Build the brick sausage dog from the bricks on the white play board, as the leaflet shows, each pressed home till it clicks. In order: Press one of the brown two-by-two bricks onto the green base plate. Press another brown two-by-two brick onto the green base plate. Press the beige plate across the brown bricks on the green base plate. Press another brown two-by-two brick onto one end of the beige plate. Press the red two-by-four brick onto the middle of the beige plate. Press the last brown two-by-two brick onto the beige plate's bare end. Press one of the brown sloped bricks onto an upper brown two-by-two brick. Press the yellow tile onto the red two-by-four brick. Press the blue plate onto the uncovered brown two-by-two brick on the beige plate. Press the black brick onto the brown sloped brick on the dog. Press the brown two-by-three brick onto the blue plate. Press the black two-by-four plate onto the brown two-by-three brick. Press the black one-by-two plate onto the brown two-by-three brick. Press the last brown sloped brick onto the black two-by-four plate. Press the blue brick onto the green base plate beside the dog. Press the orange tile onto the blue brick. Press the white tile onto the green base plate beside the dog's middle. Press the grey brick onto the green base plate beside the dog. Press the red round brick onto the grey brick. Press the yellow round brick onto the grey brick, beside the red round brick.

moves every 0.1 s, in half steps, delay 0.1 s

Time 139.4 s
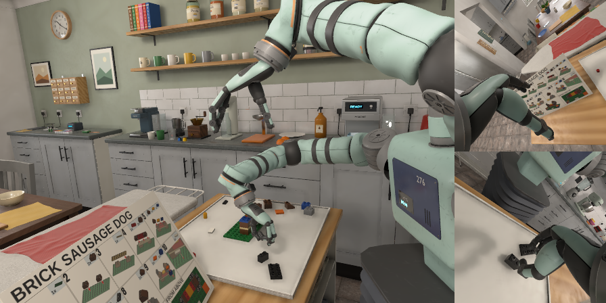C513 R517620462501600500568500427035t515511603i515572605m504546590e551570526 L503525396500600500600500497081t513510603i518411604m503410605e559505332

Rt498478500i505514500m501539515
Ri504506498m502525502
Rm502511500
Ri501503499
hold
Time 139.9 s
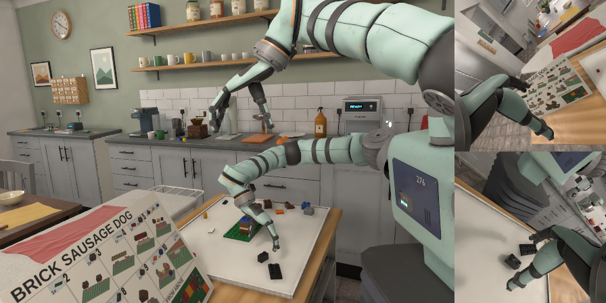C513 R517620462501600500568500427081t513490603i520586605m505590605e551570526 L503525396500600500600500497081t513510603i518411604m503410605e559505332

hold
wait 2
R502498499t500504501i500499500m500498499
R502500499t500512502i500493501m500493500
R502500499t500517502i500488501m500488500
R502500499t500514501i500491500m500488500
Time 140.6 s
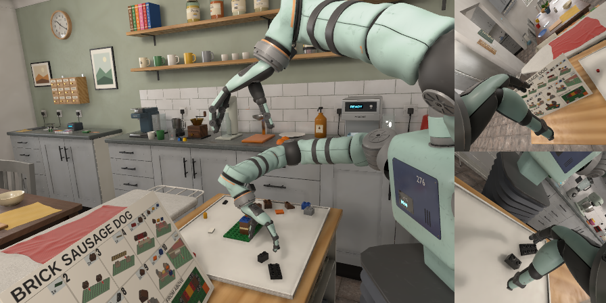C513 R517621462501600500568500427076t513496604i520583606m505586605e551571526 L503525396500600500600500497081t513510603i518411604m503410605e559505332

R502500499t500510500m500488500
R502502499t500509500i500494499m500488500
R502508499t500511499i500491499m500488500
R502516499501500502500t500504500i500490500m500489500
R502520499t500503500i500490500m500495500
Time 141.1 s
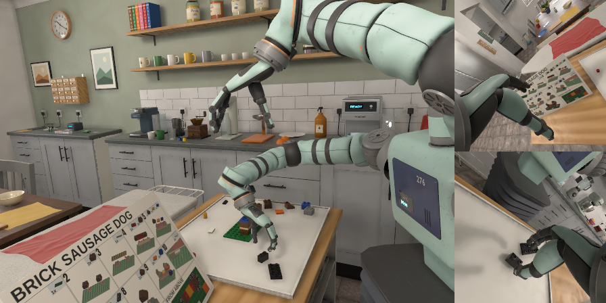C513 R517623462500600500568500426042t513514605i520569605m505567605e551572526 L503525396500600500600500497081t513510603i518411604m503410605e559505332

R503522498t500505500i500494500m500495500
R502522499t500510500i500494500m500495500
R503520501t500504500i500494500m500495500
R503514501t500505500m500495500
R502508499t500505500i500494500m500495500
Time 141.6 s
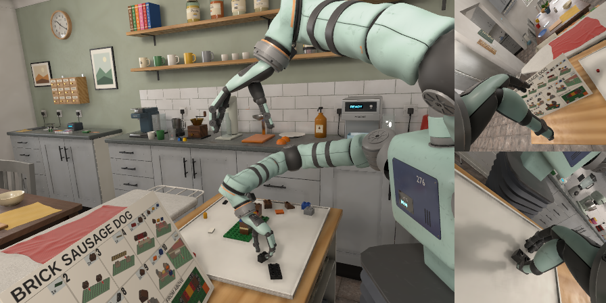C513 R517629462500600500568500427026t513520605i520559606m505558605e552576525 L503525396500600500600500497081t513510603i518411604m503410605e559505332

Ri500494500m500495500
Rt500505500i500494500m500494500
Rt500505500i500494500m500494500
Rt500506500i500494500m500494500
Rt500504499i500498499m500498499
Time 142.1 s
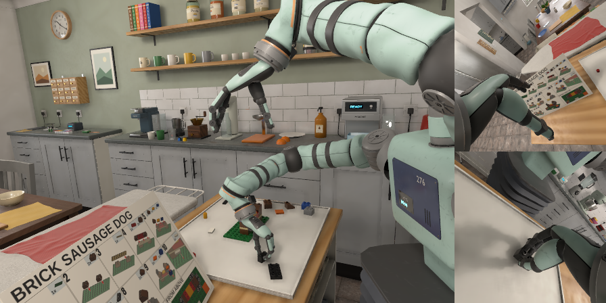C513 R517630462500600500568500426013t513526605i520551606m505551606e552576525 L503525396500600500600500497081t513510603i518411604m503410605e559505332

Rt501510497i499496498m500496498
Rt501516494i499493497m499494496
Rt501518493i499492497m499492496
Rt501518494i498490497m499491496
R502486499i498490497
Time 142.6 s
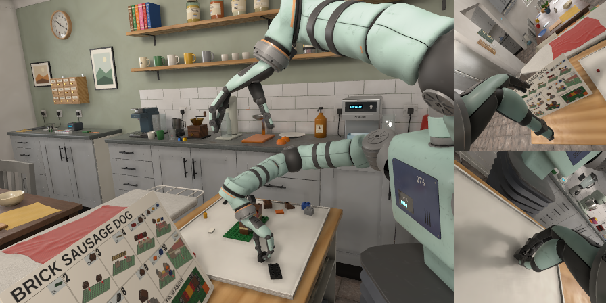C513 R517630462500600500568500426011t513527605i520551605m505551605e552576525 L503525396500600500600500497081t513510603i518411604m503410605e559505332

R504472503
R503456517500508500500
R502446533500518500500
R503446551500528500500e536460544
R505454566500536500500e546460550
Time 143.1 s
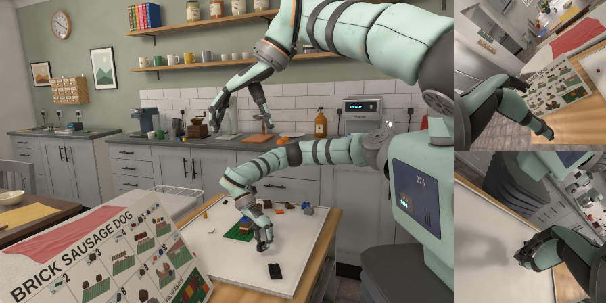C513 R517622466500600500563500422011t513527605i520550606m505550605e554571530 L503525396500600500600500497081t513510603i518411604m503410605e559505332

R506462572500542500500
R505470575500542500500
R504474578500542500500
R504478578499542498500
R504480578499542498500
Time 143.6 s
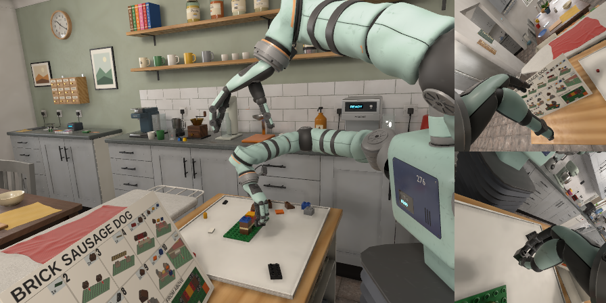C513 R517612486499600500529501404011t513527605i520550606m505550605e570561544 L503525396500600500600500497081t513510603i518411604m503410605e559505332

R503482576500544500500
R503486576500544500500
R504488578502542499500
R506490577502542499500
R505490575500542500500
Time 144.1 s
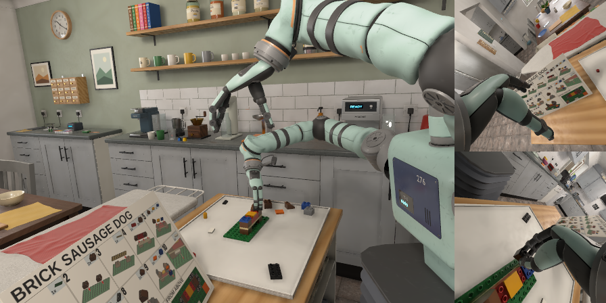C513 R518609510500600500484500401011t513527605i520550606m505550605e590552551 L503525396500600500600500497081t513510603i518411604m503410605e559505332

R504494569501538502500
R504498557503534501500
R504500539502524499500
R504502523500512500500
R503500510501506502500
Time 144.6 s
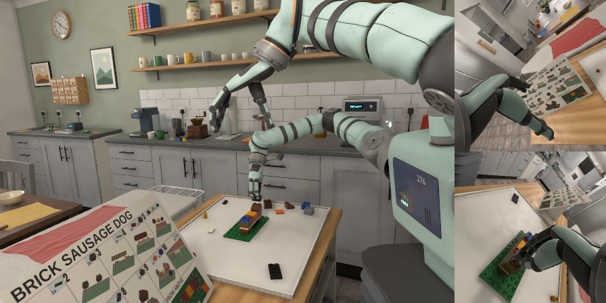C513 R518609526500600500455500411011t513527605i520550606m505550605e597547552 L503525396500600500600500497081t513510603i518411604m503410605e559505332

hold
hold
hold
hold
R501500497498500497500
R500504496495500496500
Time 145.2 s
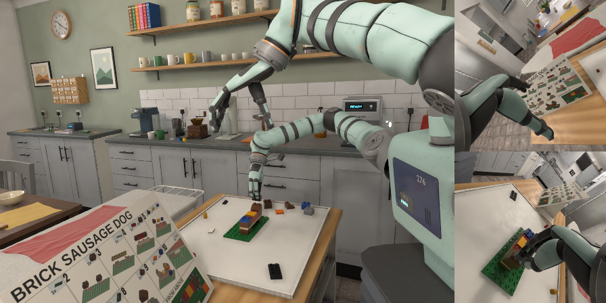C513 R519609527500600500454500411011t513527605i520550606m505550605e597548552 L503525396500600500600500497081t513510603i518411604m503410605e559505332

R500506496496500497500
R503506496499500498500
R503504498
R503502498
R503500498
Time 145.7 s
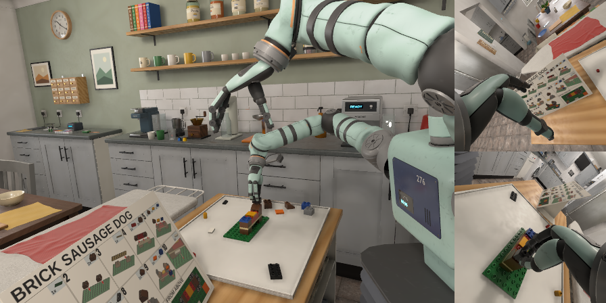C513 R518611526502600498454499411011t513527605i520550606m505550605e596549552 L503525396500600500600500497081t513510603i518411604m503410605e559505332

R503498501
R500498500
R499498498
R500496496
R502496495
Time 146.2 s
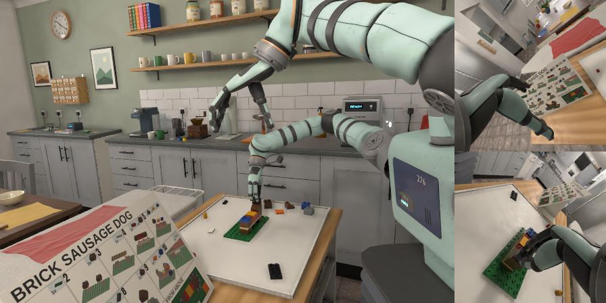C513 R518612527502600498454499411011t513527605i520550606m505550605e596549552 L503525396500600500600500497081t513510603i518411604m503410605e559505332

R504496495
R507496496t502518493i498490496m500493497
R503498498
R500498500
R500500500
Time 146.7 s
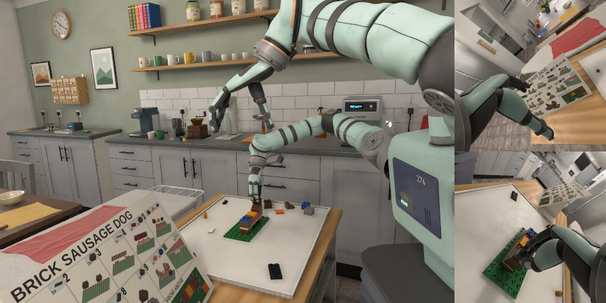C513 R519612526502600498454499411010t513527605i520550606m505550605e596549552 L503525396500600500600500497081t513510603i518411604m503410605e559505332

R502506499
R502508499
R502510499
hold
hold
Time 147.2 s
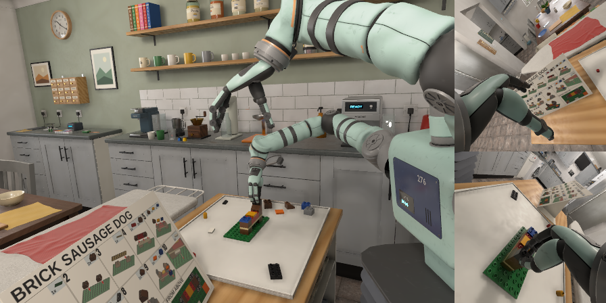C513 R518613526502600498453499411010t513527604i520550605m505550605e596550553 L503525396500600500600500497081t513510603i518411604m503410605e559505332

hold
R502500499t502514496i499493498m500495498
R501496497t500505499i500498499m500498499
R501496497t500499500i500501500m500501500
R503494496t500499500i500501500
R503484498t500499500i500502500m500502500
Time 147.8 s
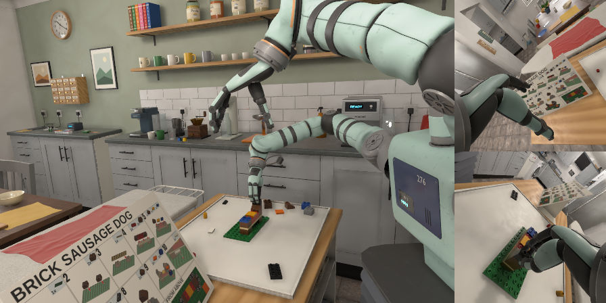C513 R518613526502600498454499411013t513525605i520551605m505551605e596550553 L503525396500600500600500497081t513510603i518411604m503410605e559505332

R504474500500502500500t500501500i499500500m500500499
R507464512500512500500t500498500i500503500m500503500
R514462529500524500500t500492500i500509500m500509500
R521476546501540502500t500487500i500514500m500514501
R525494557501550502500t500486500i500515500m500515501
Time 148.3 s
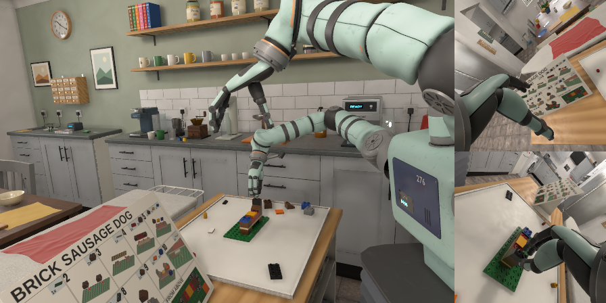C513 R520606531502600498442499418024t513521605i520557606m505557605e602542552 L503525396500600500600500497081t513510603i518411604m503410605e559505332

R526504563501554502500m500510500
R526508563503554501500
R525512562502554499500
R525516562502552499500
R525522562503552501500
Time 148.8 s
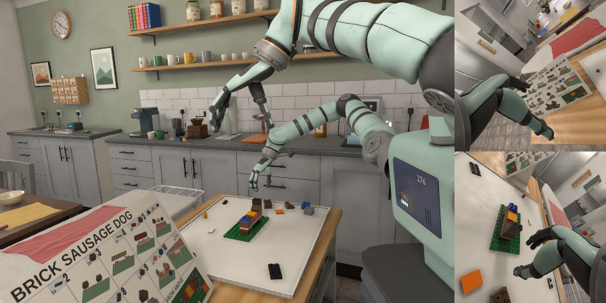C513 R526609549501600498409500458048t513509605i520569606m505569605e611533549 L503525396500600500600500497081t513510603i518411604m503410605e559505332

R524526560503552501500
R522532552503544501500
R518534540503536501500
R512530525503524501500
R508524510502510499500
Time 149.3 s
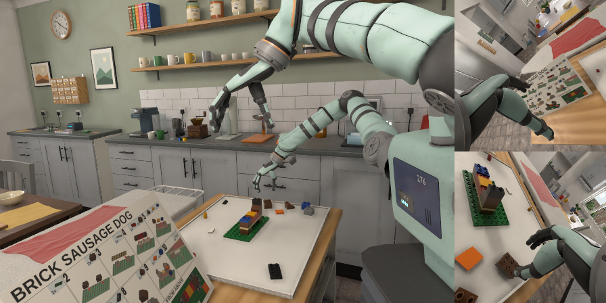C513 R531618563500600499400500498048t513509605i520569606m505569605e612532549 L503525396500600500600500497081t513510603i518411604m503410605e559505332

R505512502
hold
hold
R503506498501502502500
R506518499
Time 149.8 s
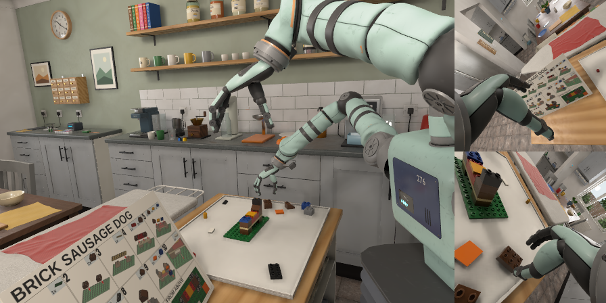C513 R532621564500600500400500500048t513509605i520569606m505569605e611533549 L503525396500600500600500497081t513510603i518411604m503410605e559505332

R504526500
R502526499t500502500i500498500m500497500
R503524498t500504500i500496500m500495500
R503520498i500495500m500495500
R503512498t500505500i500495500m500495500
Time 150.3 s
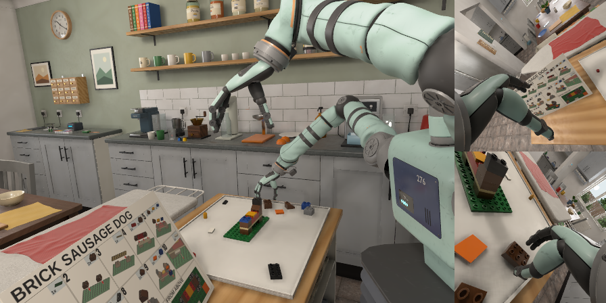C513 R532628564500600500400500501045t513510605i520568606m505567605e610537551 L503525396500600500600500497081t513510603i518411604m503410605e559505332

R502506499i500495500m500495500
R502502499t500504500i500495500m500495500
Rt500505500i500494500m500495500
Rt500505500i500494500m500495500
Rt500505500i500494500m500495500
